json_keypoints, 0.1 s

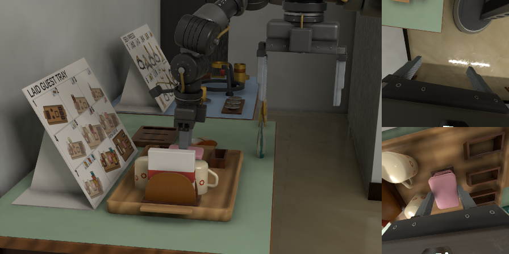R 593 -115 84, 5 -8 -100, -4 -100 8, 57. L 360 321 323, 0 0 -100, -99 15 0, 110. Base. Camera 438 1334 546, 9 -96 -27, -99 -10 2
{"right": {"points": [587.1, -106.0, 203.2, 594.4, -77.0, 80.7, 591.6, -153.8, 86.6]}, "left": {"points": [360.5, 320.3, 443.3, 295.9, 330.6, 323.6, 424.5, 311.0, 323.1]}, "base": [0.0, 0.0, 0.000]}

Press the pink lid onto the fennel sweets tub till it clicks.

{"right": {"points": [587.2, -106.4, 203.6, 594.4, -82.2, 81.5, 591.9, -149.2, 86.6]}, "left": {"points": [360.6, 320.2, 443.3, 296.0, 330.5, 323.5, 424.5, 311.0, 323.1]}, "base": [0.1, 0.0, 0.000]}
